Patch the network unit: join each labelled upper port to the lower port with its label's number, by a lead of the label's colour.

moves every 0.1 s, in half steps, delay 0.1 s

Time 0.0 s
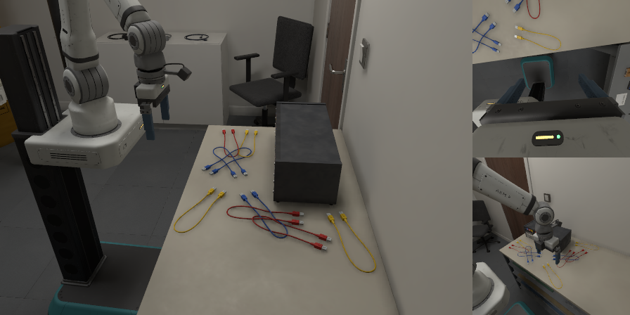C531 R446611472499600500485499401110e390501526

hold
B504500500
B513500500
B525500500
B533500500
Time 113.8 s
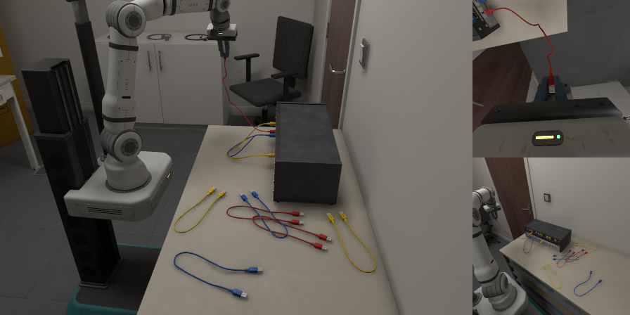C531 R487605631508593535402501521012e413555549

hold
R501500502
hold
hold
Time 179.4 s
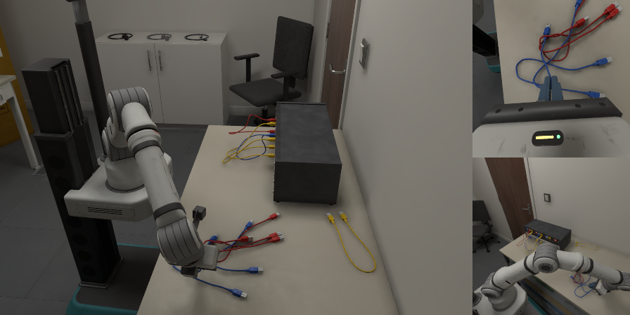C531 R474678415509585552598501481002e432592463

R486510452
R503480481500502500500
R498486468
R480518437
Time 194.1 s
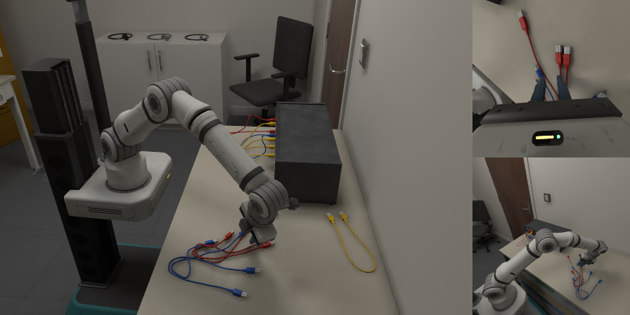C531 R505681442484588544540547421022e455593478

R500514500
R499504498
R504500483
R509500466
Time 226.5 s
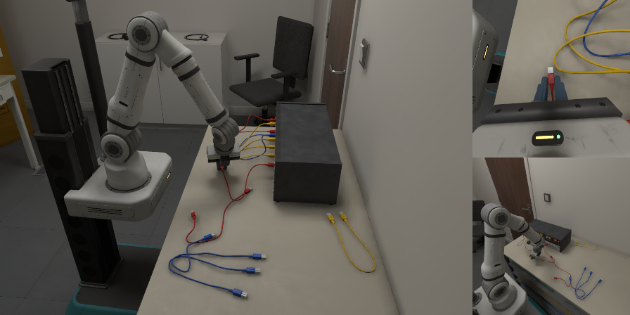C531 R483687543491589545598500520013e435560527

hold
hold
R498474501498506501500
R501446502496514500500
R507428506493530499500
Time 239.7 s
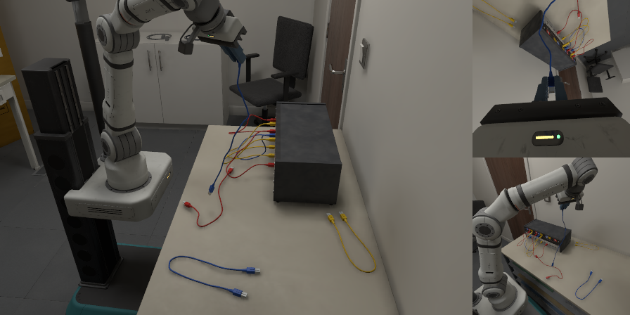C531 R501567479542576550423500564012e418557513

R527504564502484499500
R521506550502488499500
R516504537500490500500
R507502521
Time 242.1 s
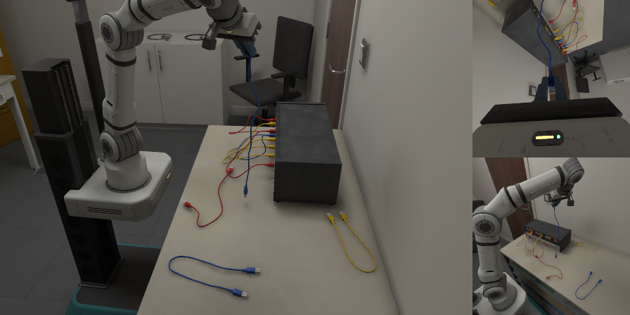C531 R507568493536575555416500554012e419556517

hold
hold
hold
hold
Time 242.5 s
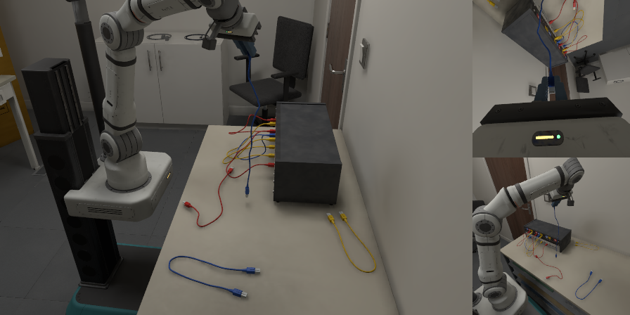C531 R507568493536575555416500554012e419556517

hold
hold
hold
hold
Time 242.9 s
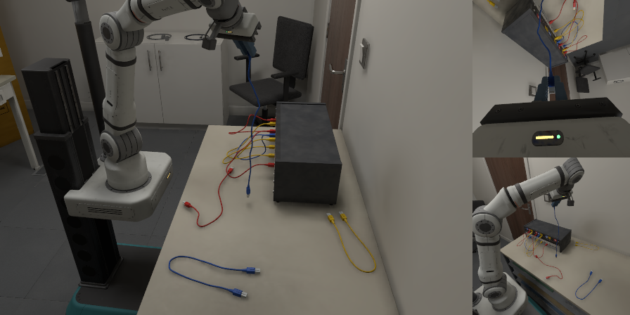C531 R507568493536575555416500554012e419556517

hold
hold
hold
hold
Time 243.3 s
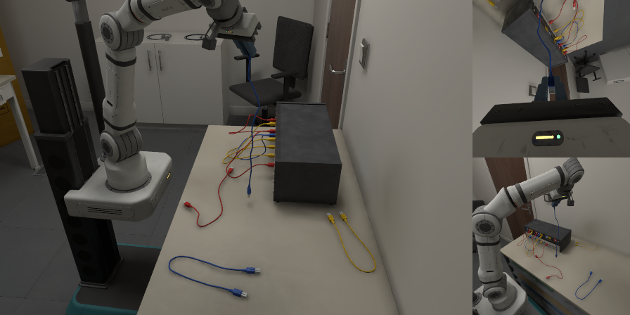C531 R507568493536575555416500554012e419556517

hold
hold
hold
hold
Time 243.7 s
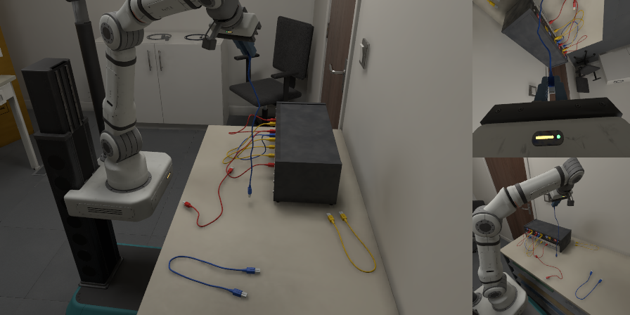C531 R507568493536575555416500554012e419556517

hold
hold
R502512521500494500500
R504526540501488502500
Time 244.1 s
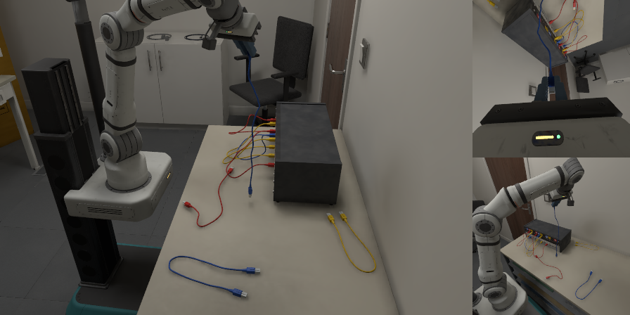C531 R507568493536575556416500554012e419556517

R504536546501486502500
R502542536502488499500
R500546511504492498500
R501548487504498498500
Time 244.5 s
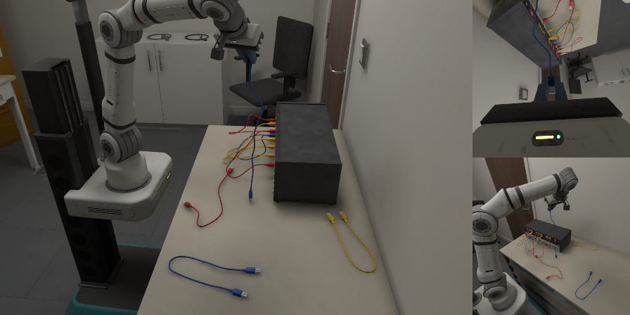C531 R508576502530574560411500545012e418556520

R501544462504500498500
R499536452503502497500
R499534446505502496500
R500536439506502498500
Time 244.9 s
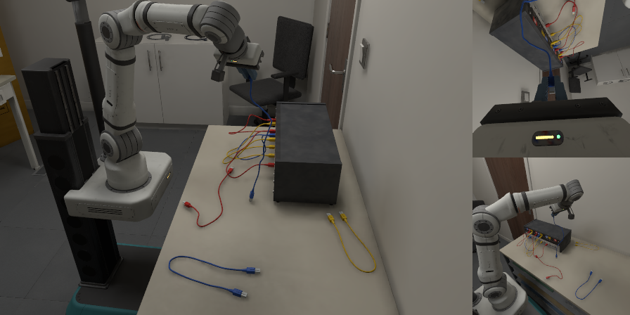C531 R508585494532572562411500546012e418556518

R502542432506504498500
R502546428506506498500
R501552421507506497500
R503558414507508497500
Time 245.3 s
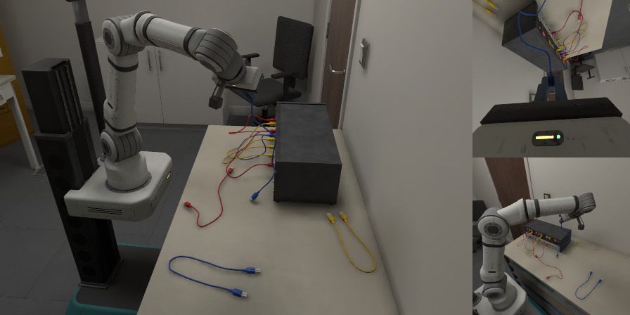C531 R508594479535568564412499548012e422559510

R503566410508510494500
R502572412508512494500
R501578415508514494500
R500580418508516494500
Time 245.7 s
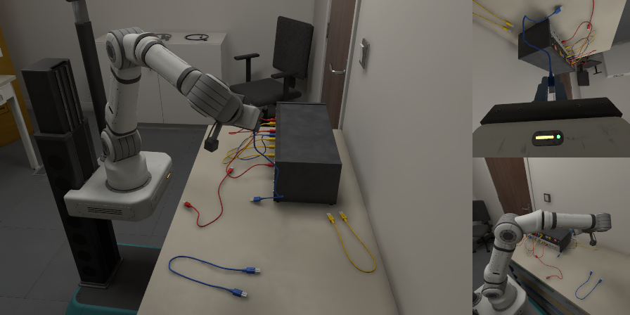C531 R508609460542563566416499555012e427564498

R495582422508518492500
R490586426508520492500
R483588433508524492500
R474590439508528492500
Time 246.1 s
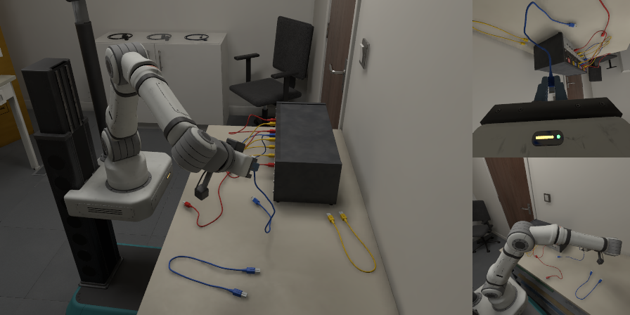C531 R507628444554556563424500566012e429571486

R463592453506532493500
R453594466506534493500
R444592480506536493500
R438590492504536494500
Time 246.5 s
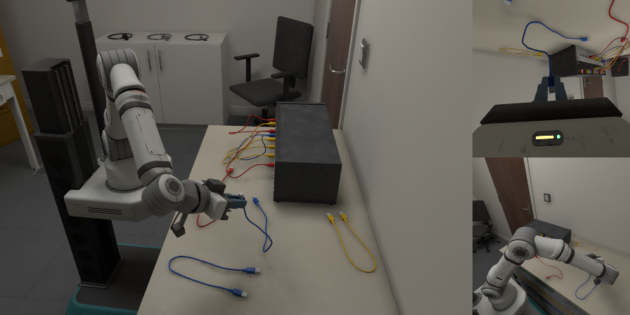C531 R498647435571549551442500581012e424573480

R437582505504534494500
R436576514502532495500
R438570518502530495500
R439564519502526495500
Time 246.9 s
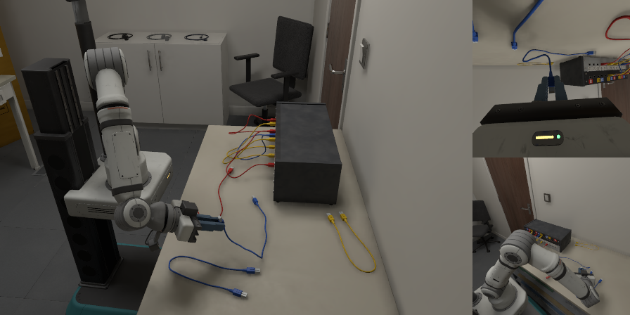C531 R485665436584543532464500593012e417572479

R442558522501522497500
R446552525501518497500
R452542525501514497500
R460532519501510497500
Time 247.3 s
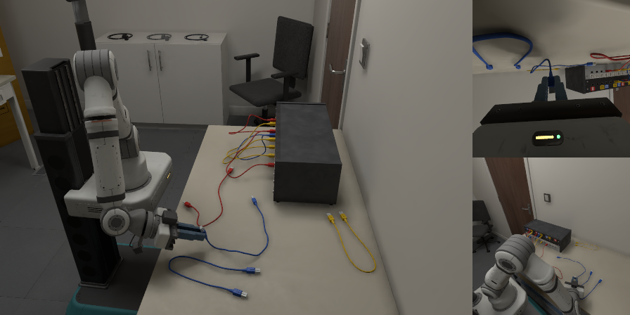C531 R472677442590540519480500598012e411572477

R479518511
hold
R500502500
hold
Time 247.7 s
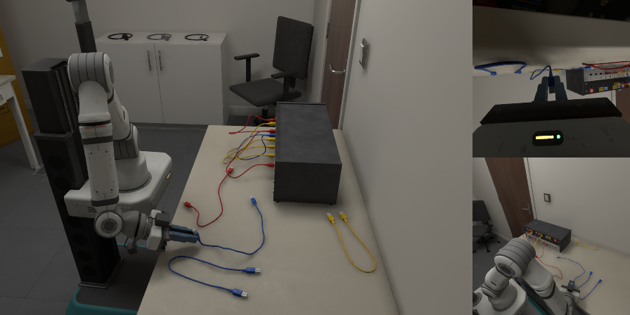C531 R469680444591539516483500598012e409573475

hold
hold
hold
hold
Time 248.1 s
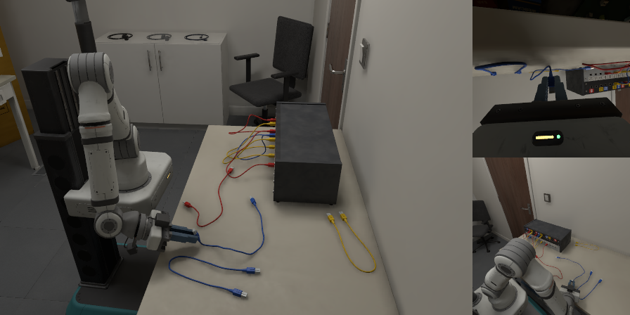C531 R468680444591539516482500598012e409573474

hold
hold
hold
hold
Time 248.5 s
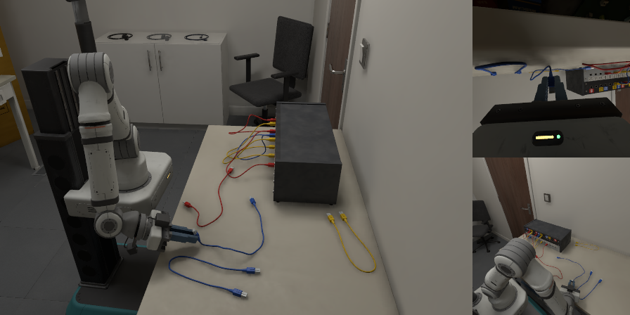C531 R469680444591539516482500598012e409573474

hold
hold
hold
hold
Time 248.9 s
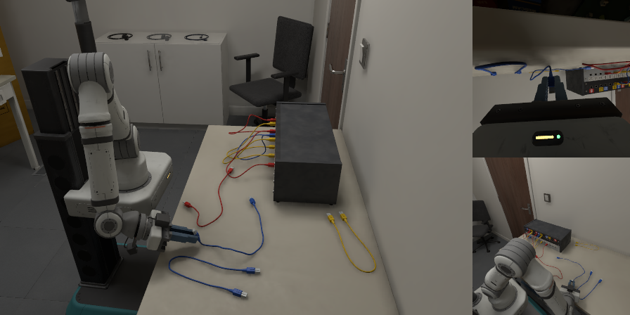C531 R469680444591539516482500598012e409573474

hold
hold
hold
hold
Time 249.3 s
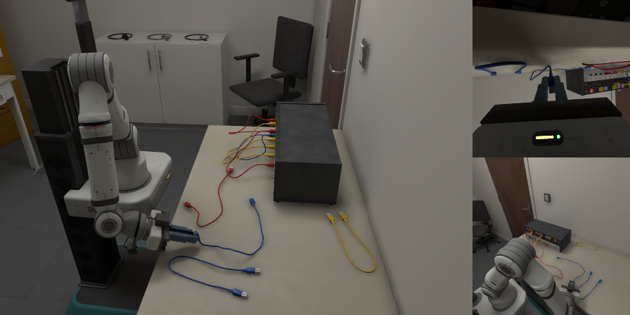C531 R469680444591539516482500598012e409573474

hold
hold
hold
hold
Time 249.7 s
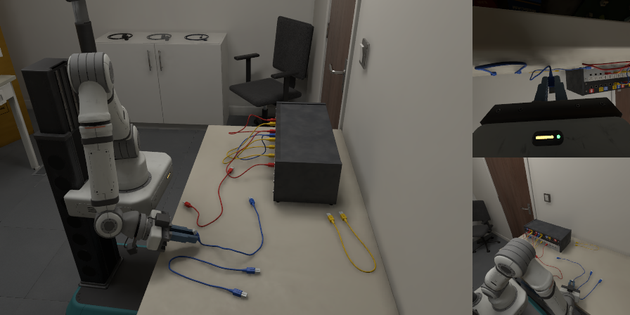C531 R469680444591539516482500598012e409573474

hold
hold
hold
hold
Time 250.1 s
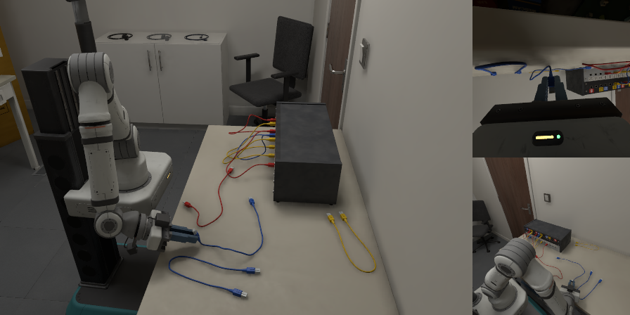C531 R469680444591539516482500598012e409573474

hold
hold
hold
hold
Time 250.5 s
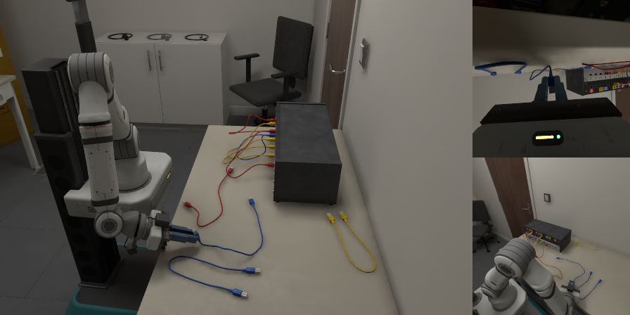C531 R469680444591539516482500598012e409573474

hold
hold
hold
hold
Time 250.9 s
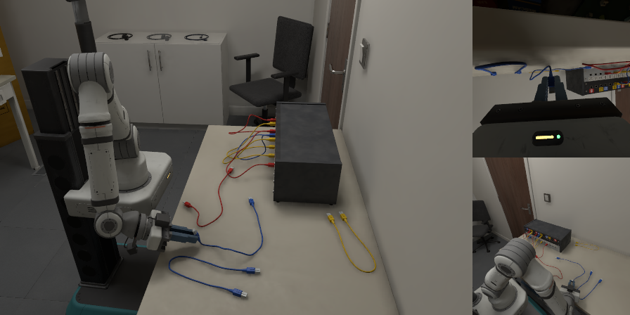C531 R469680444591539516482500598012e409573474

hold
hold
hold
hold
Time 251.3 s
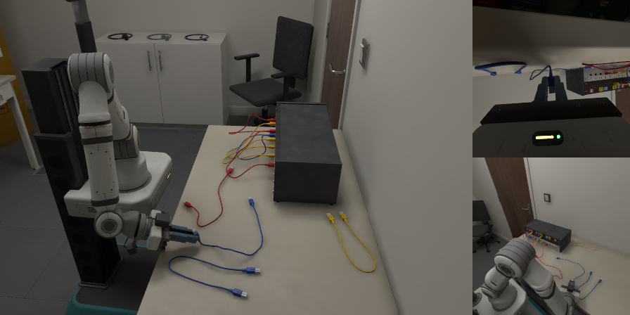C531 R469680444591539516482500598012e409573474

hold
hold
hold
R500500500500500500522
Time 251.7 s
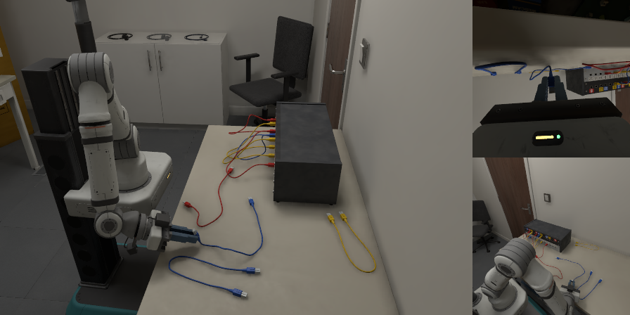C531 R469680444591539516482500598012e409573474

hold
hold
hold
hold
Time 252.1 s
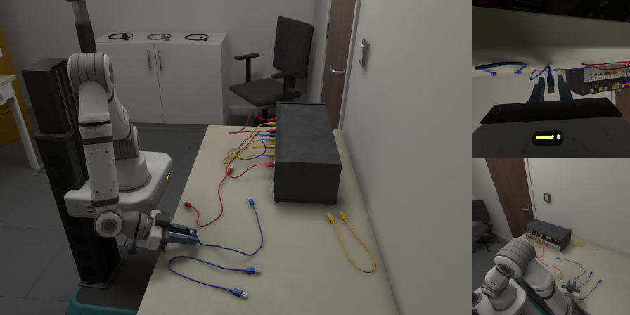C531 R469680444591539516482500598030e409573474

hold
R493488499
R477466497
R468448496499496503500
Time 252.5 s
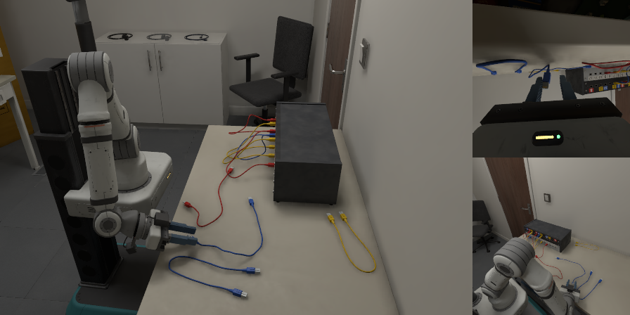C531 R467678443590539516482500598034e408573475

R470448500500488504500
R482458510498472510496
R494474522494450516500
R507486532490432522500
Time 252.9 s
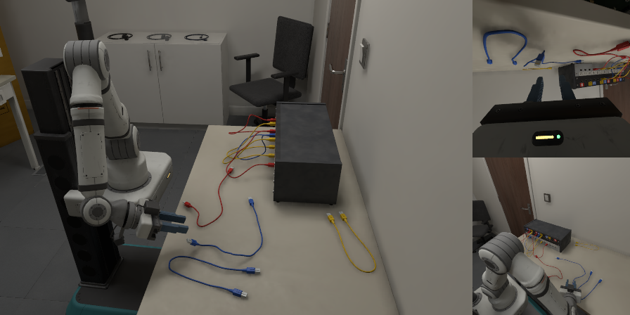C531 R462669444585544529468500595030e405568482

R512496534486422523500
R512500534482416523500
R512500534478416520500
R512502529475416517500
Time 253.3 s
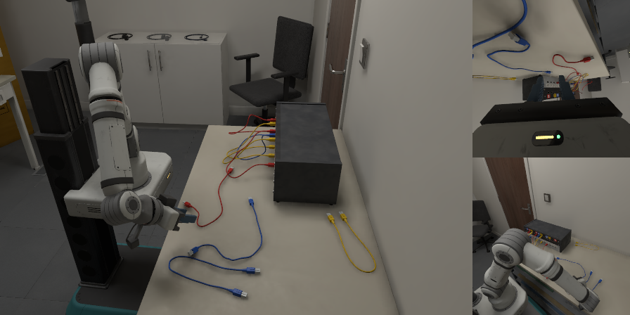C531 R464668451548562562421500561030e413569482

R514502527472416512500
R516502523471416508500
R517502521471418504500
R519502520471418497500
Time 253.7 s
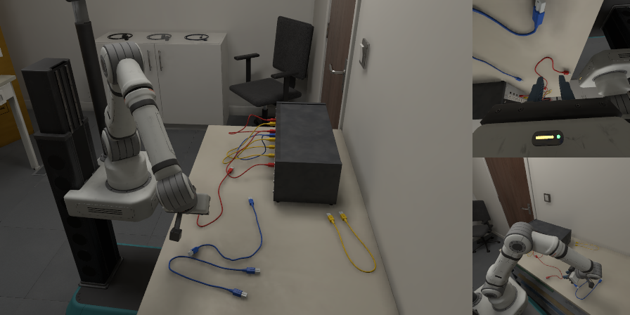C531 R467668456502578563400499503030e426570485

R520502517471416493500
R525502518471416488500
R529502516474418485500
R531502517476418480500
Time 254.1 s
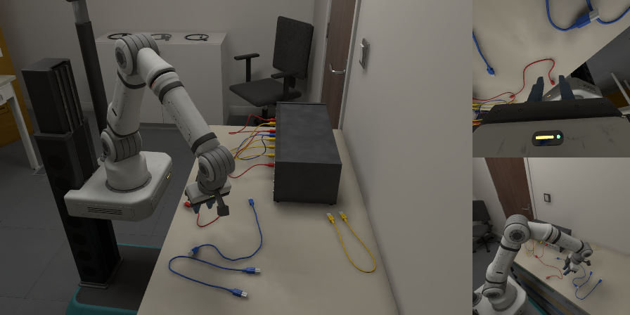C531 R472668460475590537417500444030e433568495

R534502518479418476500
R536502519483418475500
R541502520488418472500
R542504523494416470500
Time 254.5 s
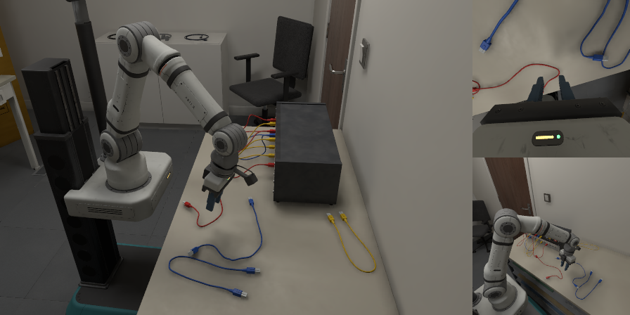C531 R480669464478597508465499406030e432563507

R543504525498416468500
R545504529502418469500
R544504531506418469500
R544504533512416471500
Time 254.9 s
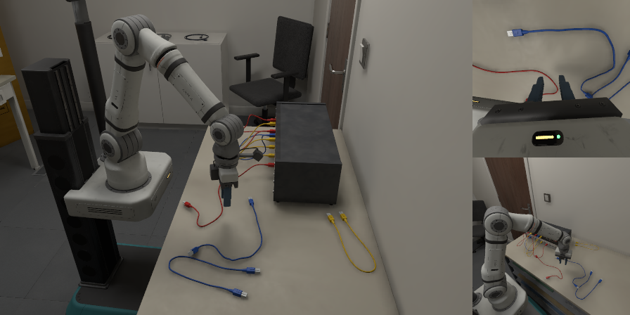C531 R490670470498600500526500403030e428559514

R543504536515416474500
R542504539518416477500
R541504539523416477500
R538504538527418482500
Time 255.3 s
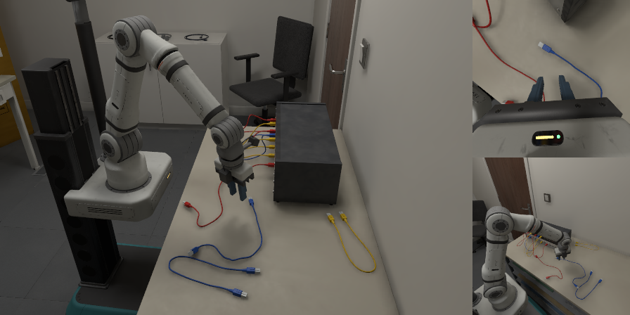C531 R499671478512598516577501437030e429560513

R534506540529418486500
R530508540530420489500
R526512535530426494500
R521516528525438498500
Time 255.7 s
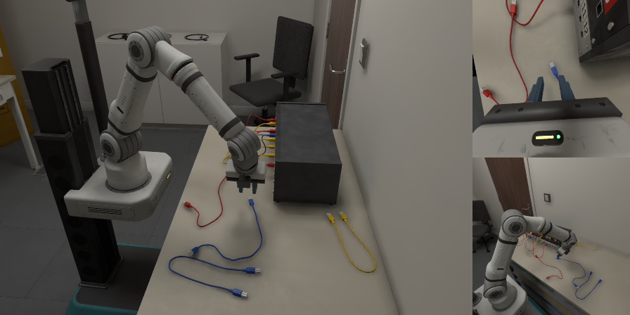C531 R506672486503591542600501491030e439566506

R514522522518456501500
R507520512510474502500
R504512505504488500500
R501502502
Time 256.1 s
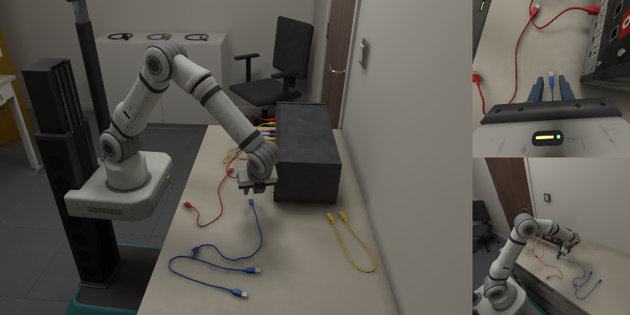C531 R509677490488585551598501520030e450574502

hold
hold
hold
R497518499500502500500
R495536498500504500500
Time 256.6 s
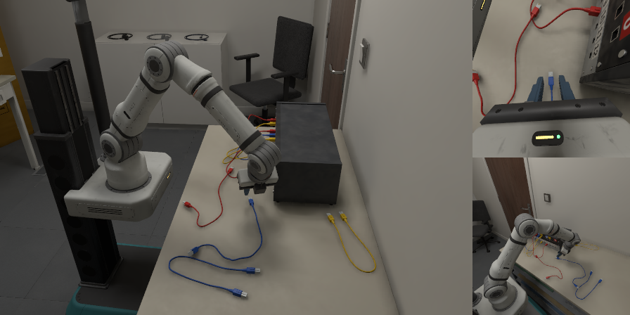C531 R509677490489585551598501520030e451574501

R497542497500504500500
R497536499
R498528501500502500500
R500522500
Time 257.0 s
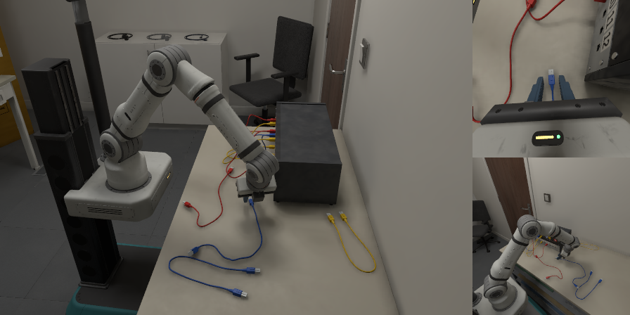C531 R508684489490585552598501518030e453577499

hold
hold
R500502500500500500470
hold
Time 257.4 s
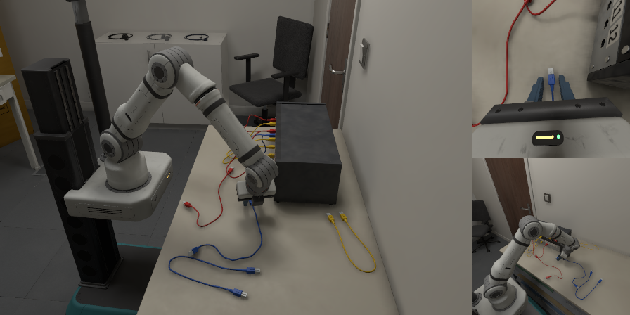C531 R508687490490585552598501518030e454578499

hold
hold
hold
hold
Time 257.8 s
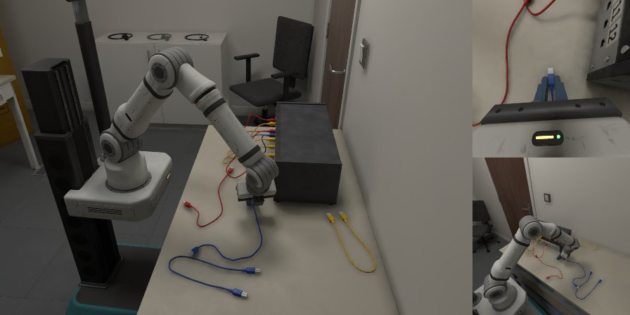C531 R508687489490585552598501518013e454578498

R498502501
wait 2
R493478505496506500500
R488456512489516500500
R477448527480532498500
R468458542473544498500
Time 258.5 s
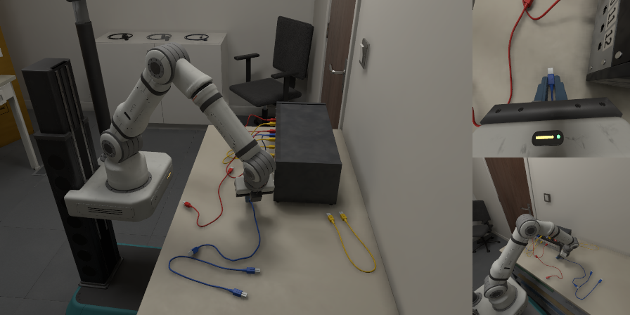C531 R507683491493587549599501512012e450574502

R462460559468554502500
R460460575468560507500
R463460592470560511500
R466458604474560511500
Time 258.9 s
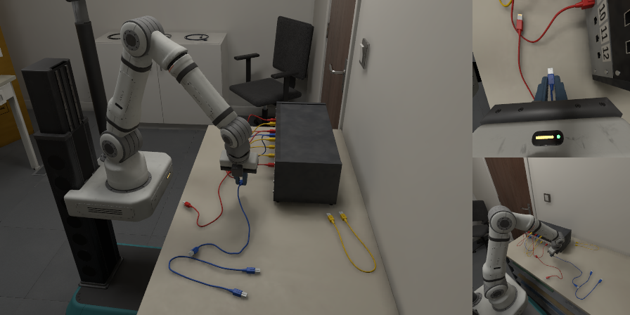C531 R500674503507596528597501474012e431559519

R476458612481560510500
R483460618487558510500
R495462622493558509500
R507466625498558505500
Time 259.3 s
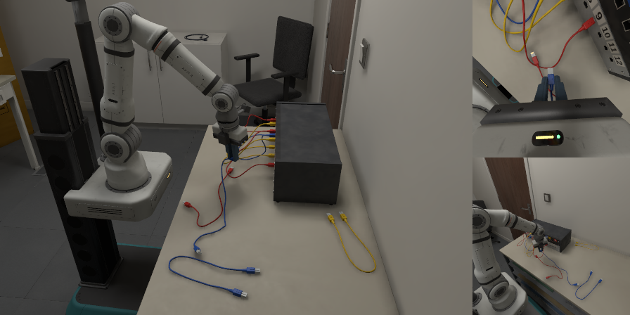C531 R494665526508599508577499436012e414554533

R521472626504558498500
R533480625508560492500
R547494621508562483500
R558512610510560476500
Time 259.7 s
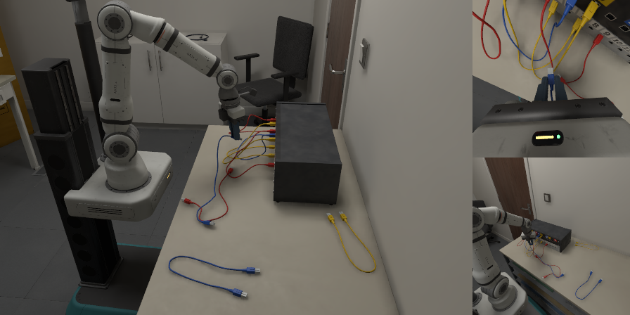C531 R498659553513599504543498410013e411553537

R562534580509550470500
R562550550506540467500
R559556532504534468500
R555552518503526471500
